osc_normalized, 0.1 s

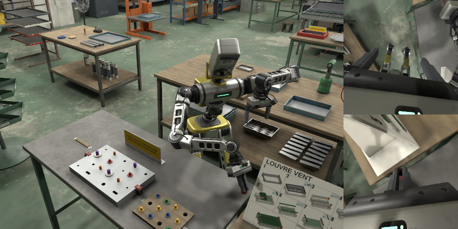R 615 -134 80, 57 9 -82, 16 -99 0, 11. L 402 34 312, 0 0 -100, 0 -100 0, 110. Base. Camera 1430 -791 1051, -82 29 -50, 34 94 0

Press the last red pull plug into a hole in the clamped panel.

[0.000, 0.000, 0.000, 0.000, 0.000, 0.000, 1.00, 0.000, 0.000, 0.000, 0.000, 0.000, 0.000, -1.00, 0.000, 0.000, 0.000]
